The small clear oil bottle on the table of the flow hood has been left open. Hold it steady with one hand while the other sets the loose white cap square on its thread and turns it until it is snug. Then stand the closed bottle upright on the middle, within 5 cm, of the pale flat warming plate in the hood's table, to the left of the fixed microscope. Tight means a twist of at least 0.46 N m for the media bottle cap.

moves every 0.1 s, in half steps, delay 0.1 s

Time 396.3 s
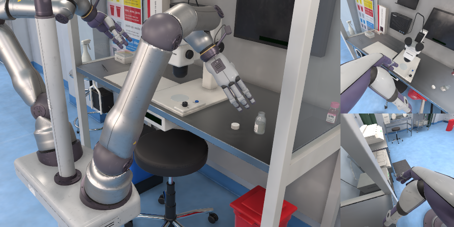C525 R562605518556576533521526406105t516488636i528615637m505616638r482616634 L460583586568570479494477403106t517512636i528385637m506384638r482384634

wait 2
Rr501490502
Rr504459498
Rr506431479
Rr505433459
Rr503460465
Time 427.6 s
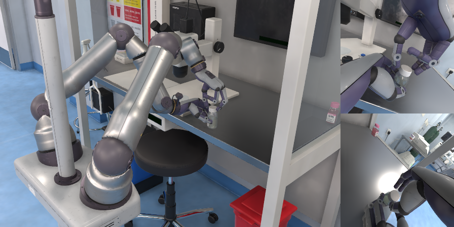C525 R548643579500600500584500446040t516523637i525580637m506580638r489530587 L546661579581553475463514408034t519475637i525424638m505426636r486429634

R499446488502470494500r500500501 Lt499472492
R497456480504468492500
R496464470507468488500
R496474468507470486500
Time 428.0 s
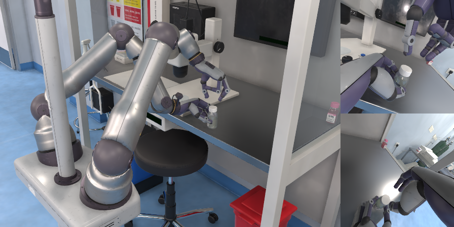C525 R547632576505600503595496468040t516523637i525580637m505580638r489531588 L546661579581553475463514408034t519475637i525424638m505426636r486429634

R496478466507470484500
R494478466507470484500 L500500500
R494478464509470486500 L492484504502498500500
R496480466509470486500 L481466511502496500500t499472492m500505499
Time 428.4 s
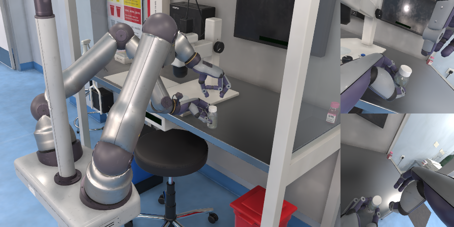C525 R546627569516598510598485489040t516523637i525580637m506580638r489531588 L546660579581553475463514408034t518475637i525424638m505426637r486429634

R496478464509470486500 L467444518500494500500
R496480466507470486500 L455436526500492500500
R496478464507470486500 L438444537500490500500t504473493m500508497
R496480466507470486500 L425462548500488500500
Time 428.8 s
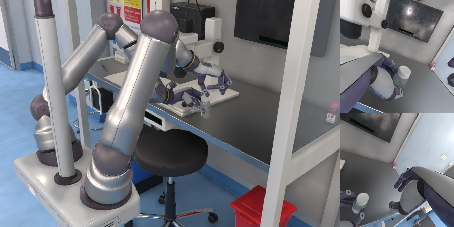C525 R545623561523595520596474511040t516523637i525580637m505580638r489531588 L538649584582553480468515407034t514475636i525424638m505424637r486429634

R496480466509472486500 L417476556500484500500
R496482470507474488500 L419488562500482500500t506473493
R497486478505480490500 L422494568500480500500
R499492486504488494500 L424496574500478500500
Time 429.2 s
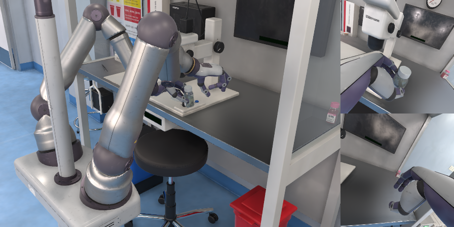C525 R544619555528592529589464529040t516523637i525580637m505580638r489531588 L520644597584553490479515403034t515475637i525424638m506425637r486429634

R498496492502494498500 L426498576500478500500
L430500576500476500500
L430500576500476500500
L432502576500478502500
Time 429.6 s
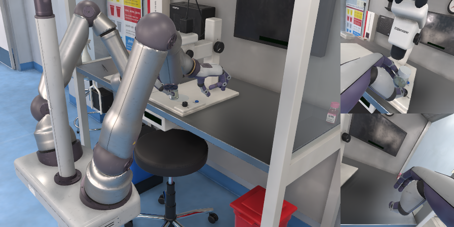C525 R544618553528591532587462532040t516523637i525580637m505580638r489531588 L504644614585553505496514401034t516475637i525424638m506425637r486429634

L434502579500478502500
L433500583500476500500
L437500585502476500500
L441502587502478500500
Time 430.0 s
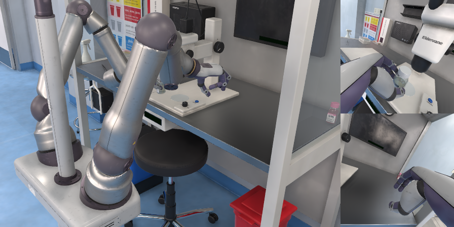C525 R544618553528591532587462532040t516523637i525580637m506580638r489531588 L490644633583553518513514402034t516475637i525424638m506425637r486429634

L447504589500480500500
L453504592500480500500
L457504596500480500500
L461506596500482500500
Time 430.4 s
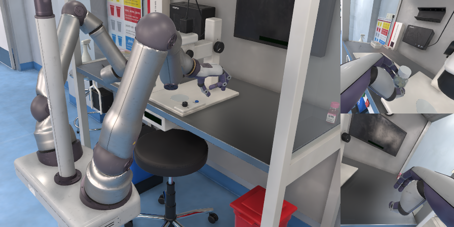C525 R544618553528591532587462532040t516523637i525580637m505580638r489531588 L479645653579553530527514405034t516475637i525424638m506425637r486429634

L465508600500484502500t505472492m500507498
L471508601502484502500
L474508603502484500500
L477508601500484500500
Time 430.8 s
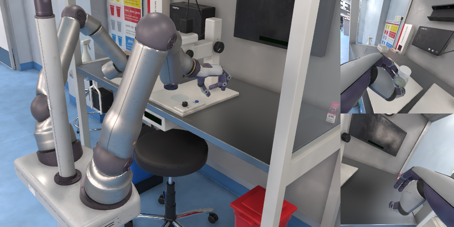C525 R544618553528591532587462532040t516523637i525580637m505580638r489531588 L472646673575553538537515408034t516475637i525424638m505425637r486429634

L479508601500486500500
L479508601500486500500
L479512597500486500500
L481516589502488500500
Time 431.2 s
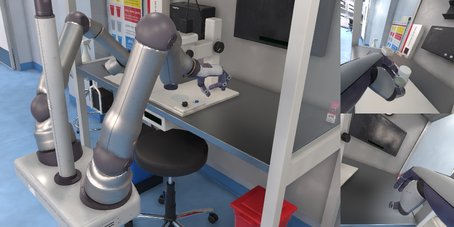C525 R544618553528591532587462532040t516523637i525580637m506580638r489531588 L467648698570553547547514413034t517475637i525424638m506425637r486429634

L487530563502492500500
L492542538500494500500
L499538516
L500528506
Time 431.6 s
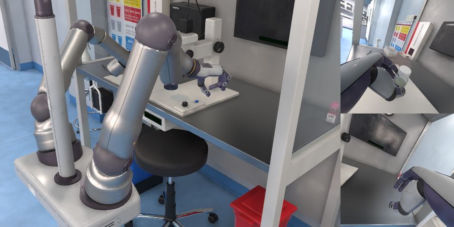C525 R544618553528591532587462532040t516523637i525580637m506580638r489531588 L464656711568553551552514416034t517475637i525424638m505425637r486429634

L500520502
L500516500
hold
L502508498m500506499
